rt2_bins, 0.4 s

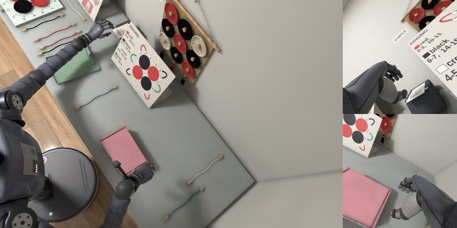R 535 -138 995, -5 17 -98, 96 28 0, 62, tips 15 8 125, 21 85 125, 4 85 126, -13 86 121, -28 88 109. L 578 728 935, 82 36 -45, -43 -14 -89, 35, tips 15 -22 124, 21 -72 125, 4 -72 125, -12 -73 122, -28 -75 109. Camera 451 -253 2169, 25 28 -93, 94 -29 17

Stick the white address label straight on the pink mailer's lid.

0 128 127 114 128 128 128 90 128 128 128 128 128 128 128 128 128 128 128 128 128 128 128 128 128 114 128 128 128 161 128 128 128 128 128 128 128 128 128 128 128 128 128 128 128
